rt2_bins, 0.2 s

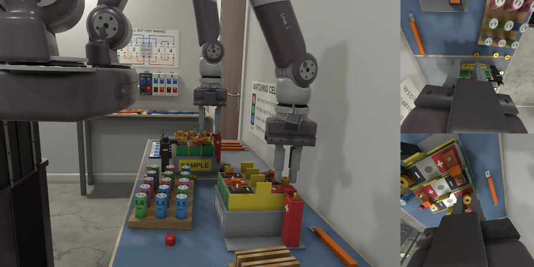R 485 -63 134, 0 0 -100, 99 -14 0, 19. L 341 200 178, 0 0 -100, -99 12 0, 34. Base. Camera 263 -639 349, 6 98 -21, 100 -5 3

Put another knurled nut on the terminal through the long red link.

0 128 128 128 128 128 41 254 128 128 128 128 128 128 163 128 128 128
